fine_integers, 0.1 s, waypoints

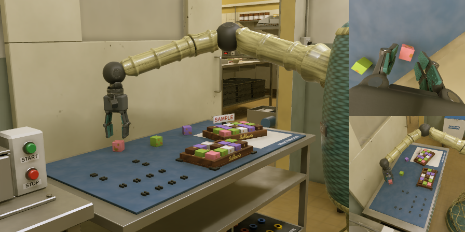R 876 -368 81, 0 0 -100, 100 -7 0, 52. Camera 444 1023 427, 14 -97 -19, -99 -14 -2
87602,-36840,8103,-22955,-21439,5,5216

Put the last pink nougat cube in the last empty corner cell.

87588,-36615,8103,-22948,-21448,8,5215
